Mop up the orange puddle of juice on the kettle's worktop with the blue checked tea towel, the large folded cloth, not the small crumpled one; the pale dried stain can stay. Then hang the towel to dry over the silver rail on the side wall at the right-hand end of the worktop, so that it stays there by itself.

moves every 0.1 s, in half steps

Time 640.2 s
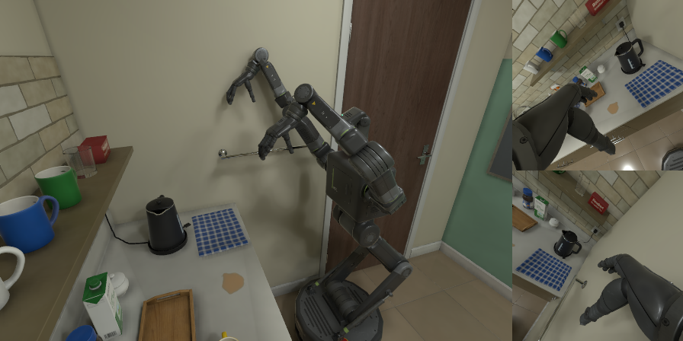C524 R482547565500600500404500471096t515488623i521606624m504606625r487607622l472604602e546562575 L517579469500600500596500529096t515512623i521394624m504394625r487393622l472396602e584571424

R503498499 L503498499
R507492500501500503500 L497510501500502500500
R513482499501498506500 L486526503499506502500
R518472498502496508500 L472548505497510501500
R525464495501496513500 L460568509497514501500
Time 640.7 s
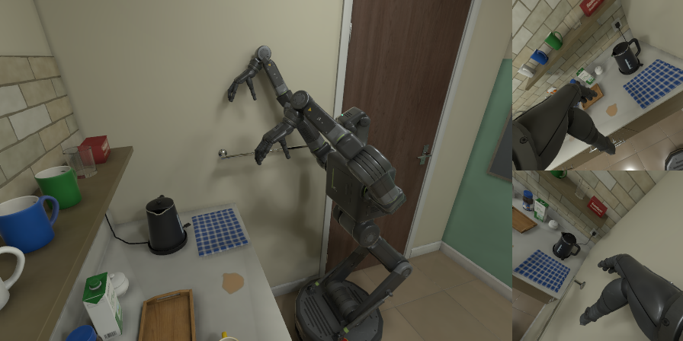C524 R484543565496600501405496469096t515488623i521606624m504606625r487607622l472604602e548561575 L513587470500600499597500524096t515512623i521394624m504394625r487393622l472396602e582574422

R532456495503496517500 L452582511497518501500
R533452498502494518500 L447586510496518502500e471540485
R540444498504494519500 L446590512496518502500e469542489
R544442499503494521500 L449590511496520502500e468544490
R547442498504494522500 L449590511496520502500e466548494
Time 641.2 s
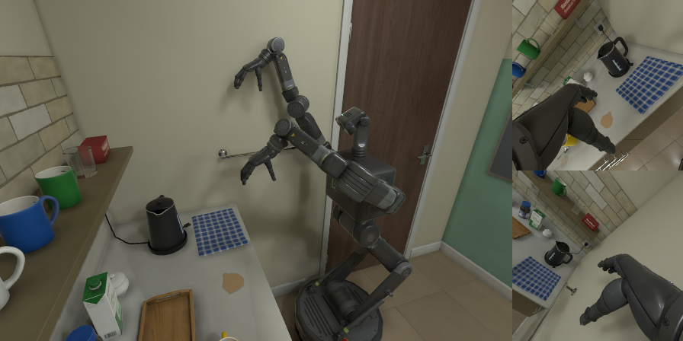C524 R492530564478598502409480465096t515488623i521606624m504606625r487607622l472604602e552558576 L499610473499600495600502507096t515512623i521394624m504394625r487393622l472396602e574585419

R546444500503494521500 L449588511496520502500e468546498
R548446501503494521500 L446590512496518502500e464548503
R548448504503496521500 L446588512496518502500e466550504
R548448504504496522500 L446590512496520502500e467550506
R548450504503496521500 L448592513496520502500e467552509
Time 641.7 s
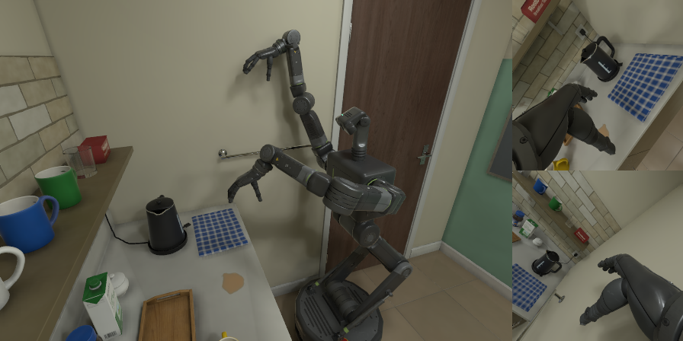C524 R503517565460592504416465460096t515488623i521606624m504606625r487607622l472604602e559555578 L484633476497600492599502490096t515512623i521394624m504394625r487393622l472396602e565597420

R554450503503496521500 L449590511496520502500e468552512
R555450504503496521500e530490513 L447590510496518502500e470552516
R554454505503496521500e531490511 L447588510496518502500e469552520
R555456508503496521500e530492508 L446590512496518502500e470556523
R553458507501496520500e526492508 L448588513496520502500e472556527
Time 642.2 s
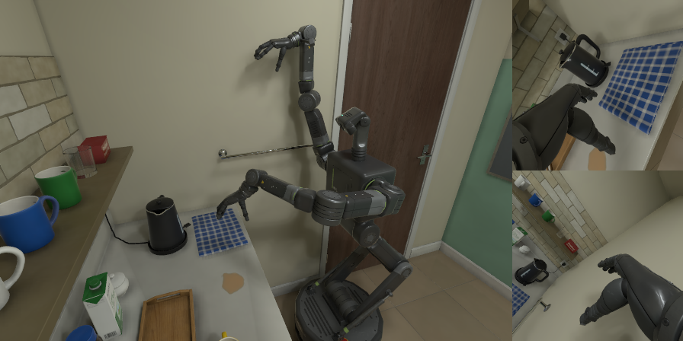C524 R515505567443582503425450456096t515488623i521606624m504606625r487607622l472604602e567552580 L470657478494599489596502473096t515512623i521394624m504394625r487393622l472396602e556611424

R550460505502498518500e524492507 L447588510496520502500e472556531
R545466504502498516500e522494507 L450584510498518503500e475556534
R539472502501498513500e517496507 L453578509498516503500e477552538
R532478502501500510500e514498505 L461564508498512503500
R523484501502500508500e512498503 L472546505499510502500
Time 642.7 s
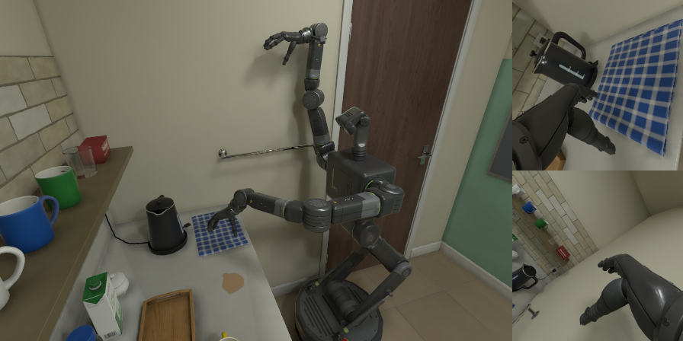C524 R524498568434575503432442455096t515488623i521606624m504606625r487607622l472604602e572551582 L458677481492599487591503460096t515512623i521394624m504394625r487393622l472396602e550624433

R516490501501500506500e509500501 L486526503499506502500
Re503500499 L496508499
R505496496
hold
L503498499
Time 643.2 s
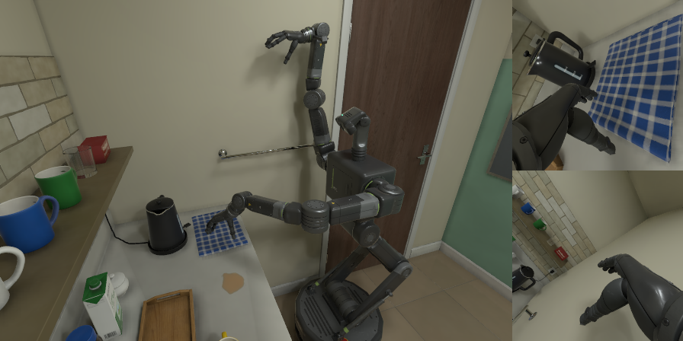C524 R525497568433574503433441455096t515488623i521606624m504606625r487607622l472604602e573551582 L456679481491599487591503458096t515512623i521394624m504394625r487393622l472396602e549627435

hold
hold
R506498499 L503496499
hold
L504496498
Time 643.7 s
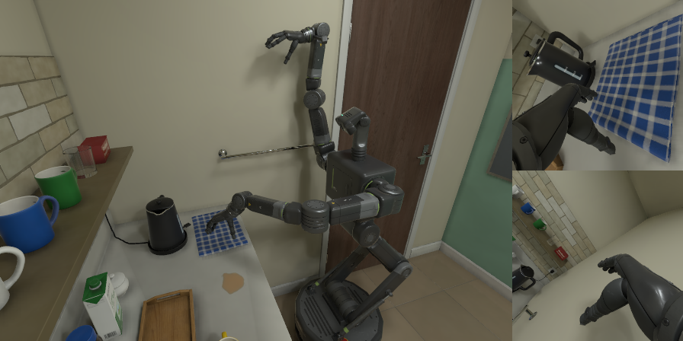C524 R526497569433574503433441455096t515488623i521606624m504606625r487607622l472604602e573550582 L456679481491599487591503458096t515512623i521394624m504394625r487393622l472396602e549627435

hold
R504496498
hold
L503502499
R504498498 L504520498
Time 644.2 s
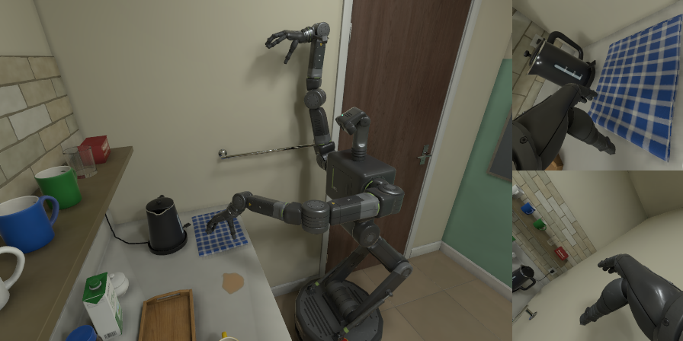C524 R526497569433574503433441455096t515488623i521606624m504606625r487607622l472604602e574550582 L457680481491599487591503458096t515512623i521394624m504394625r487393622l472396602e549627435

L505540496
L504552493500502500500
L503550495
L503542495
L504530498
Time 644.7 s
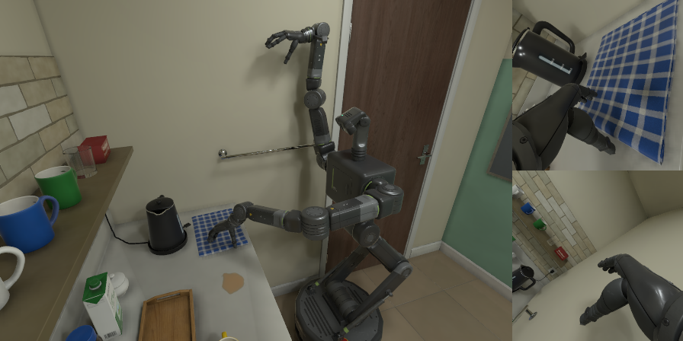C524 R526497568433574503433441455096t515488623i521606624m504606625r487607622l472604602e574550582 L457692480491599487590503457096t515512623i521394624m504394625r487393622l472396602e549634435

L503522499
L503518499
L501510498
hold
hold
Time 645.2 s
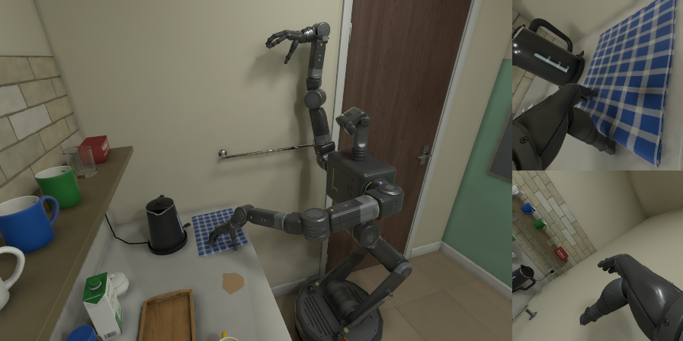C524 R526496569433574503433441455096t515488623i521606624m504606625r487607622l472604602e574550582 L457695480490599487590503457096t515512623i521394624m504394625r487393622l472396602e549636435

hold
L501500498t500497501i500503501m500503500r500503500l500502501
L501498498t500495501i500505501m500505500r500505500l500503502
L501498498m500505500r500505500
Lt500496501i500507501m500505500r500505500
